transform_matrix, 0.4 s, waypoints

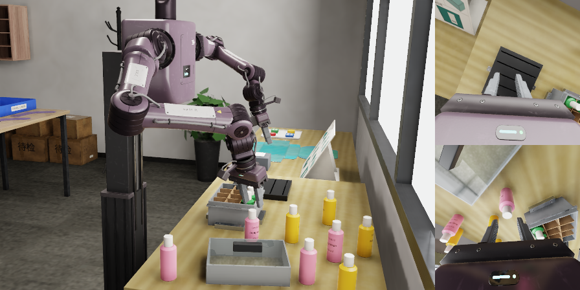R 407 -225 148, 16 31 -94, -89 45 0, 42. L 368 363 208, 32 10 -94, 33 -95 1, 35. Base. Camera 621 -1544 624, -23 95 -23, 97 24 2
right matrix: -0.427 -0.891 0.156 0.407 -0.836 0.454 0.306 -0.225 -0.344 0.000 -0.939 0.148; gripper: 0.042
left matrix: 0.888 0.326 0.325 0.368 0.309 -0.945 0.104 0.363 0.341 0.008 -0.940 0.208; gripper: 0.035
base: 0.000 0.000 0.000

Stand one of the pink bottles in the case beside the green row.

right matrix: -0.427 -0.891 0.156 0.406 -0.836 0.455 0.306 -0.224 -0.344 0.000 -0.939 0.125
